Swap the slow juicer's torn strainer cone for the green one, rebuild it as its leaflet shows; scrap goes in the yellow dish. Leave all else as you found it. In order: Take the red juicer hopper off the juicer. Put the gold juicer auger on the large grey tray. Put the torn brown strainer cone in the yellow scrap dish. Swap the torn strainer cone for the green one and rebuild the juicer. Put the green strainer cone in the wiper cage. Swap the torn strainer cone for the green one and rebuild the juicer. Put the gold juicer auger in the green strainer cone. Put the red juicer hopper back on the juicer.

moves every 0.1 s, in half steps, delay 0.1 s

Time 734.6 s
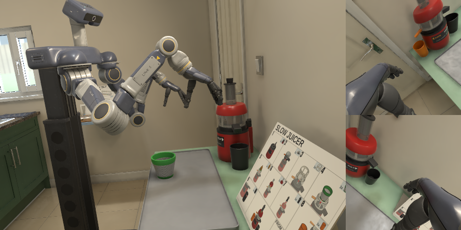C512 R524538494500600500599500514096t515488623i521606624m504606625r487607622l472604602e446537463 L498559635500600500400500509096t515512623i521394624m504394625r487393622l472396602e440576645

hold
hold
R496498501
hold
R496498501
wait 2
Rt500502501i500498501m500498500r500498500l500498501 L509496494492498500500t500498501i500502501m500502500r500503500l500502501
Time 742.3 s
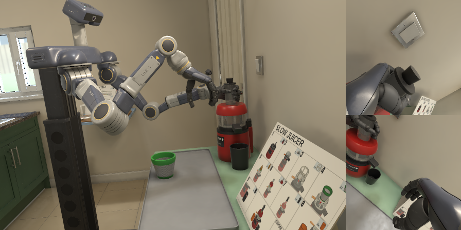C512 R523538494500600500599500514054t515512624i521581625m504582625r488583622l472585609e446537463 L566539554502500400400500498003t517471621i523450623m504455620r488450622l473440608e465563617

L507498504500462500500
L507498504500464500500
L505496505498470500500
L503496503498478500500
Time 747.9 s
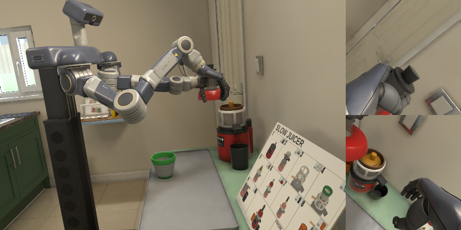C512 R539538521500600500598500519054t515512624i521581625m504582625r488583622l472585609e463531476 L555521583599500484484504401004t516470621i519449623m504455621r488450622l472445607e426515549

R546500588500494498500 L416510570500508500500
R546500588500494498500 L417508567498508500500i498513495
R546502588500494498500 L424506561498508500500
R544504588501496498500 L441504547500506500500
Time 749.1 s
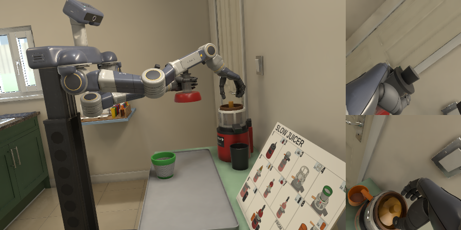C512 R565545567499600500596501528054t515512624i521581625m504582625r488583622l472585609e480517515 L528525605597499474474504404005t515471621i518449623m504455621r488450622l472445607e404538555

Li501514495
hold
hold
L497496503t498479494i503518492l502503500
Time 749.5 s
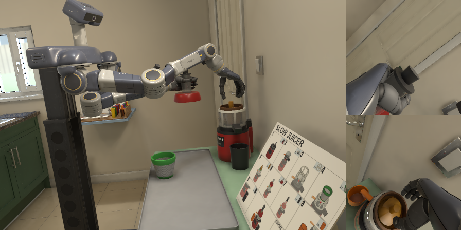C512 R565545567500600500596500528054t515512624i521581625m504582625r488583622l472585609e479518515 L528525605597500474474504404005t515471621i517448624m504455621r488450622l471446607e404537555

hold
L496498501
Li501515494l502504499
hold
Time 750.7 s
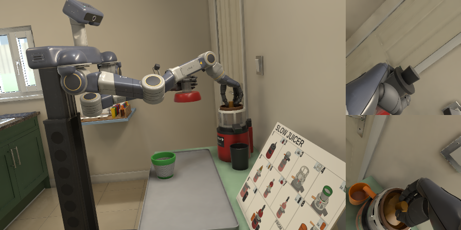C512 R564553567500600500596500528018t515529624i521562626m504562625r488563622l472564609e479523514 L527524605597500474474504404005t515472621i522449623m504455621r488450622l472446608e404537555

Rt500506498i500496499m500498499r500495500l500495500
Rt501514495i499491497m500495498 Lt498479495i499513495l503505498
Rt502519493i499489496m500494497 Li500514494
Rt501517494
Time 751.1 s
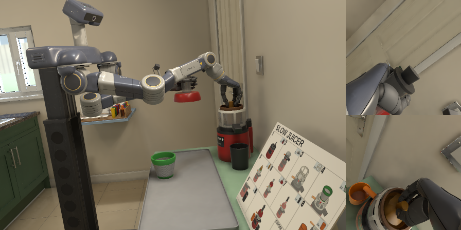C512 R564553567500600500596500528015t515531624i521560626m504561625r488557622l472558609e479523514 L527524605597500474474504404005t515472621i520449623m504455621r488450622l471447608e404537555

Rt501512496i500491497m501494498r500498500l500498500 Lt498477494i498512495l503503499
Rt501512497 Li497509497
hold
Lt499478494i498512495l502503499
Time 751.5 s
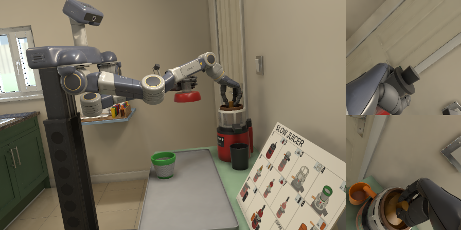C512 R564553567500600500596500528014t516531624i521559625m504561625r488555622l472556609e478523514 L527524605597500474474504404006t515472622i522448624m504455621r488450622l473446607e404537555

R496488501
R496472501
R498458500t500515495
R496450501t501517494i499490496m500493497
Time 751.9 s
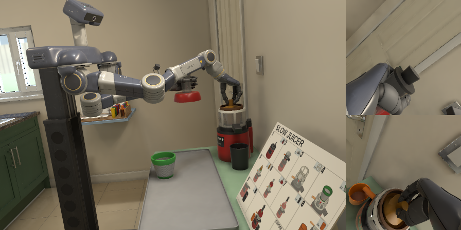C512 R564550567500600500596500528014t516531624i521559625m504561625r488554622l472556609e479522514 L528525605597500474474504404005t515472621i521449623m504455621r488450622l473446607e404537555

R497436503t501519493i499489496
R497424503m500492497
R496420499t501518494
R495426497e502450508
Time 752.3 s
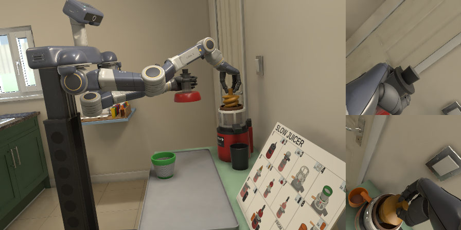C512 R564536567500600500596500528013t516532623i521559625m504561626r488554622l472556609e480515516 L527524605597500474474504404005t515472621i521449623m504455621r488450622l473446607e404537555

R490444492
R484466483
R486484485
hold
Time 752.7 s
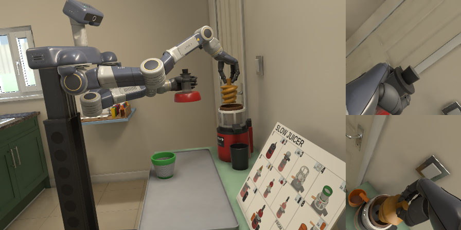C512 R562526565500600500596500528013t516532624i521559625m504561626r488554622l472556609e480508515 L527524605597500474474504404005t515472621i521449623m504455621r488450622l473446607e404538555

hold
hold
hold
hold
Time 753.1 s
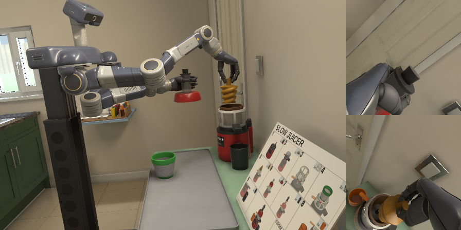C512 R562526565500600500596500528013t516532624i521559625m504561626r488554622l472556609e480508514 L527524605597500474474504404005t515472621i521449623m504455621r488450622l473446607e404537555

R484496483
R471496464500504500500
R457496440500506500500
R446496429500506500500
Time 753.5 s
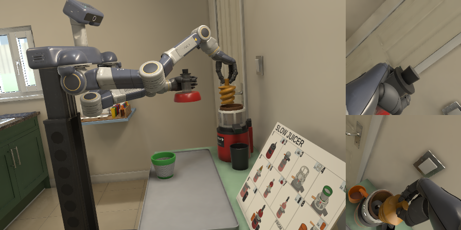C512 R558526559500600500597500526013t516532624i521559625m504561626r488554622l472556609e480510510 L527524605597500474474504404005t515472621i521449623m504455621r488450622l473446607e404538555

R442504421500506500500m501491496e476534419
R440514422500508502500
R443530425500508502500
R448546430500508502500
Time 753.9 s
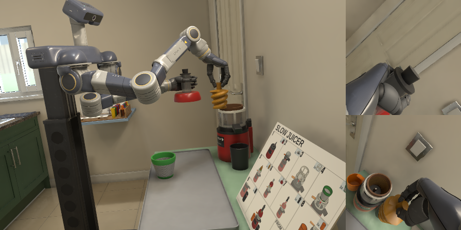C512 R546528542501600500598499521013t516532624i521559625m504561626r488554622l472556609e474519492 L527524605597500474474504404005t515472621i521449623m504455621r488450622l473446607e404537555

R454560439499508502500
R458570446499506502500e454558454
R459574450500506500500e448558457
R461574450500508500500
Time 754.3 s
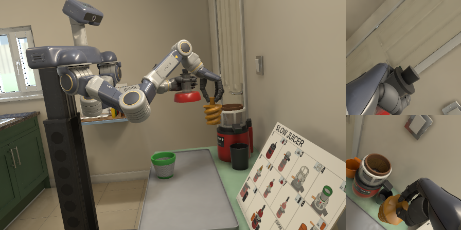C512 R536543528500600500599500515013t516532624i521559625m504561626r488554622l472556609e465532480 L527525605597500474474504404005t515472621i521449623m504455621r488450622l473446607e404538555

R462574452500508500500 Lt500479495i499513495l501502499
R462574452499506502500
R462574452499506502500
R462576452500506500500
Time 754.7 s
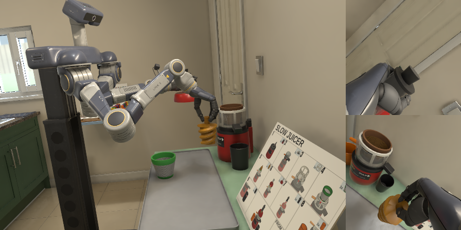C512 R528560517500600500600500510013t516532624i521559625m504561626r488554622l472556609e451546473 L527524605597500474474504404006t515472621i521449624m504455621r488450622l472446607e404537555

R462576452500506500500e424554492
R464576453498508500500e425548497
R470580462e431548511
R477582473500504500500e439544519
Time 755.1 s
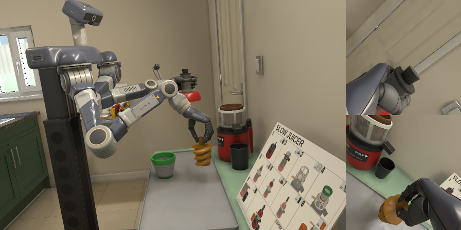C512 R521578506500600500600500504013t516532624i521559625m504561626r488554622l472556609e434559472 L527524605597500474474504404006t515472621i521448624m504455621r488450622l473446607e404538555

R487570487e457532519
R493552498e475522516
R497534503e488514511
R499522502e493508506
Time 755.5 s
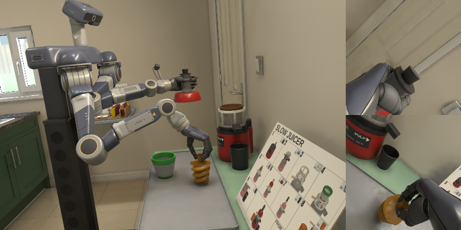C512 R518592503500600500600500503013t516532624i521559625m504561626r488554622l472556609e424567476 L527524605597500474474504404006t515472621i521448624m504455621r488450622l473446607e404538555

R499510502
hold
hold
hold
Rt500517495i499490497m500492497
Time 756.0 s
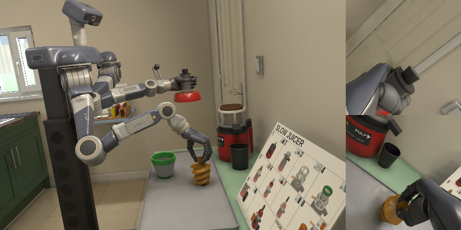C512 R518594503500600500600500503013t516532624i521559625m504561625r488554622l472556609e422568477 L527524605597500474474504404006t515472621i521448624m504455621r488450622l473446607e404538555

Rt500509499i499502500m500496498r500501500
R498502500t500484503i501530500m500517501r499513502l499506501
Rt501457498i502557491m500546496r498541501l495524501
Rt500440487i500560483m500559488r499560491l494546493
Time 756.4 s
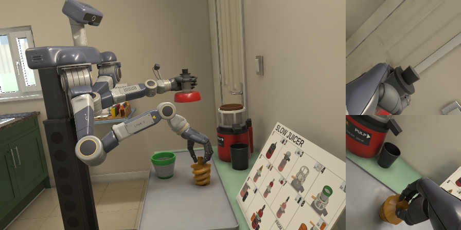C512 R518595503500600500600500503035t516524626i522577626m504571626r487563624l471560610e422568477 L527524605597500474474504404006t515472621i521448624m504455621r488450622l473446607e404538555

Rt499451481m500548483r501558481l498555479
Rt498475486l502541475
Rt500490492i500506495m500510493l503521482
Rt500496496r500505496l502507492
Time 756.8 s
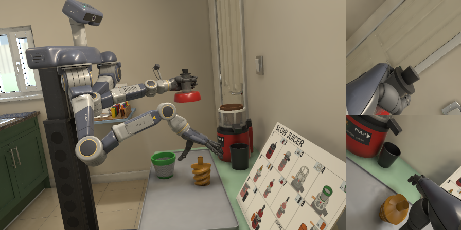C512 R519595503500600500600500503096t515467610i521627609m504628610r487628607l468619590e422568477 L527524605597500474474504404006t515472621i521448624m504455621r488450622l473446607e404538555

R499494502t500501501i500496503m500495504r500495504l503495505
R499476504t500511508i500489509m500488509r500488510l503490510 Li498515494l502502500
R502454508t500511509i500490509m500488510r500488509l502494506
R513434521500496500500t500510507i500491507m500495504r500495504l500496504
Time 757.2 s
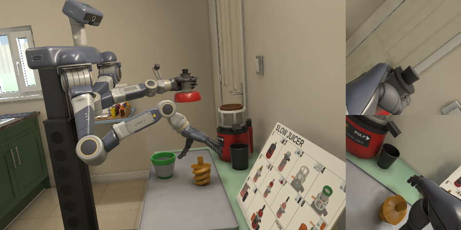C512 R519591503500600500600500503096t515471613i521621614m504621616r487621613l472615594e423567477 L527524605597500474474504404006t515472621i518448624m504455621r488450622l472446607e404538555

R525422537500494500500m500496503r500496502 Li503518492
R534420554500492500500t500499500i500498501m500499501e579448487
R539424560500492500500t500500499i500496501m500496501e583444496
R540426562500492500500t500498499i500499501m500499501e582444507 Li501514494
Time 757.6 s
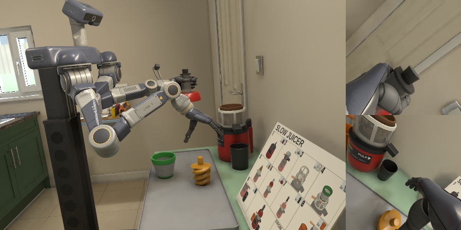C512 R525575512500600500600500508096t515477618i521615619m504616620r487616616l471613596e436559473 L527524605597500474474504404005t515472621i519450623m504455621r488450622l473446607e404538555

R540426562500490500500t500502501i500502499m501500500e578442516
R540426562500490498500t500507503i500498501m500499501e575440523
R540426564500492498500t500501500i500501500m500499500
R543434568500492500500t500499499i500501500m500500501 Li502515494l501502499
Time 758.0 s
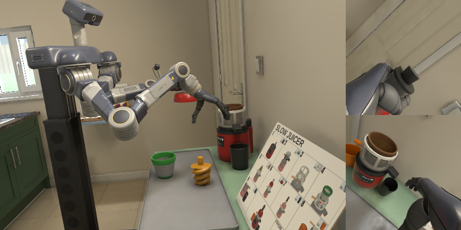C512 R534559526500600500599500515096t515481619i521613619m504615620r487616616l471613596e454546476 L527524605597500474474504404005t515472621i517450623m504455621r488450622l472446607e404537555

R548442571500490500500t500498499i500501500m500501500
R551456576500490498500 Li501514494
R553470582501492498500 Li498512495
R556486585501494498500
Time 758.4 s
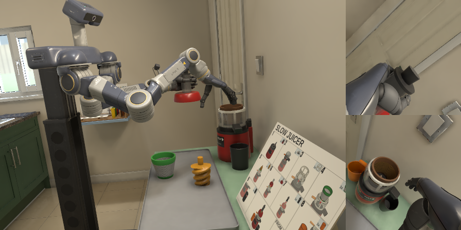C512 R546548542499600500598501522096t515479618i521615619m504615620r487616616l471613596e468534487 L527524605597500474474504404005t515472621i519450623m504455621r488450622l473446607e404537555

R556498585500494498500e536462574 Li501514494l500502500
R555506583500494498500e531462577
R552508578500494498500e525462578
R539506560e516472568
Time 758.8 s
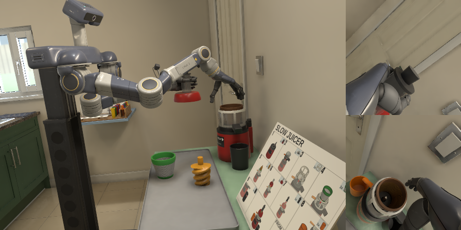C512 R558548560499600500596501527096t515479618i521615619m504616620r487615616l471613596e477525504 L527524605597500474474504404005t515472621i520450623m504455621r488450622l472446607e404537555

R526504539501498498500
R513502520
Li500513495l501503499
R498500499500500498500
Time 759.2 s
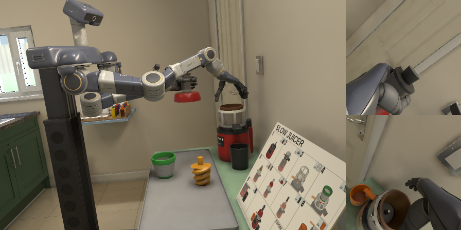C512 R564548568499600500596501528096t515479618i521615619m504616620r487615616l471613596e479520515 L527524605597500474474504404005t515472621i520450623m504455621r488450622l472446607e404537555

hold
hold
R498498500 Li498513495
R498508499
R500524498
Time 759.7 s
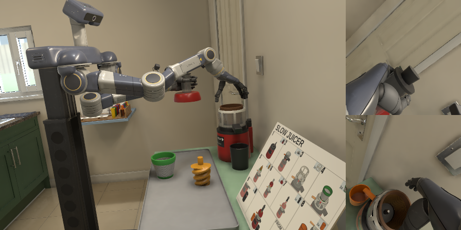C512 R564549568500600500596500528096t515479618i521615619m504616620r487615616l471613596e479520515 L527524605597500474474504404005t515472622i520449624m504455621r488450622l473446607e404537555

R499534496 Li501517493
R498534499
R498524500 Lt499478494i500516493
R498508500 Li497512495
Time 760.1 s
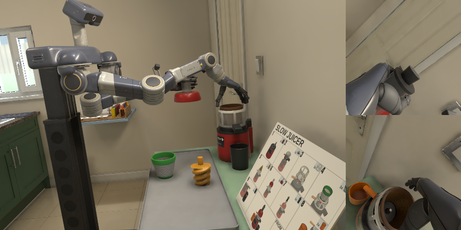C512 R564555567500600500596500528096t515479618i521615619m504616620r487615616l471613596e478524514 L527524605597500474474504404006t515472622i523449624m504455621r488450622l473446607e404537555

hold
hold
Rt500503502i500494503m500495503r500498502l500496503
Rt500511506i500487506m500487505r500490506l501490507
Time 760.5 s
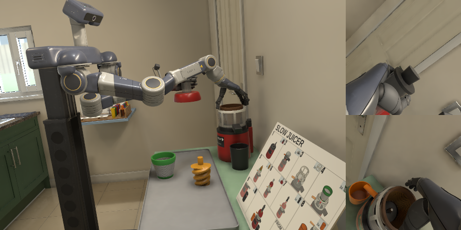C512 R564557567500600500596500528096t515479618i521614620m504615621r487615616l471613596e478525514 L527524605597500474474504404005t515472621i523449624m504455621r488450622l473446607e404537555

Ri500487505m500487504r500489505l501490507 Lt500478494i497512495
Rt500511504i500489503m500488502r500488503l501490506
Rt500502500i500503499m500499500l500496502
R496500501t500514504i500499501m500497501r500497500
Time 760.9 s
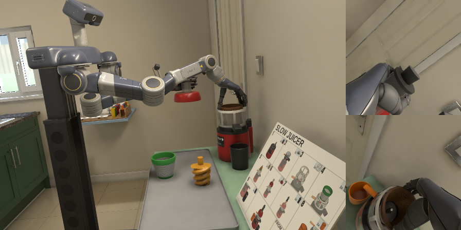C512 R564556567500600500596500528096t515486622i521603624m504604625r487602622l472600605e478525514 L527524605597500474474504404005t515472621i522449624m504455621r488450622l473446607e404537555

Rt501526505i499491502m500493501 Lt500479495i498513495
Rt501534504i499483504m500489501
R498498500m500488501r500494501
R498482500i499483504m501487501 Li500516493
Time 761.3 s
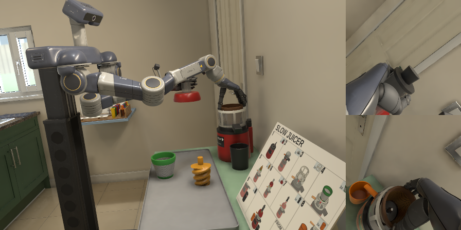C512 R564556567500600500596500528096t516490624i521606624m504605625r487601621l473597606e478525514 L527524605597500474474504404006t515472622i519448624m504455621r488450622l472446607e404537555

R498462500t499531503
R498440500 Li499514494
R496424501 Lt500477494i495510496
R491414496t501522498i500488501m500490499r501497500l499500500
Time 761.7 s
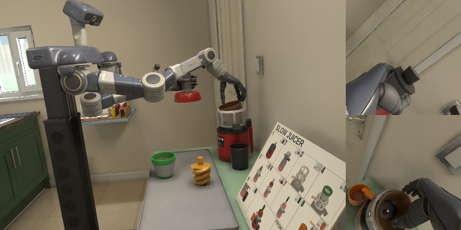C512 R564547567500600500596500528063t515515627i520591628m504594626r487596622l473597606e479521514 L527524605597500474474504404005t515473622i524450623m504455621r488450622l473446607e404537555

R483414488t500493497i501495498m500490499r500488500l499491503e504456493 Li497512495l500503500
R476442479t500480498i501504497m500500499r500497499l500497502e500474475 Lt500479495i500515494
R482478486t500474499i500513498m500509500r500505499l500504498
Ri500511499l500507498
